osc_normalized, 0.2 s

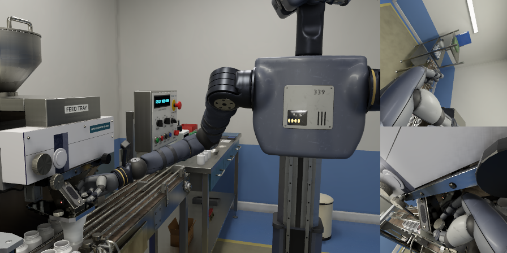R 259 -595 1064, 95 17 -28, 17 -98 -2, 14, tips 16 26 125, 15 65 125, 7 44 63, -10 42 56, -22 42 52. L 358 -32 1601, 29 -95 13, -88 -21 42, 96, tips 15 12 123, 21 -106 124, 4 -106 125, -13 -107 122, -28 -104 102. Camera 1020 -70 1380, -96 -27 -12, -27 96 0

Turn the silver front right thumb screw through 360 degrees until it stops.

[-0.002, 0.010, 0.008, -0.007, -0.013, -0.412, 0.70, 0.001, -0.007, -0.005, -0.001, -0.008, -0.001, 0.000, 0.000, 0.000, 0.000, 0.000, 0.000, 0.000, 0.000, 0.000, 0.000, -0.001, 0.000, 0.000, 0.000, 0.000, -1.00, 0.000, 0.000, 0.000, 0.000, 0.000, 0.000, 0.000, 0.000, 0.000, 0.000, 0.000, 0.000, 0.000, 0.000, 0.000]
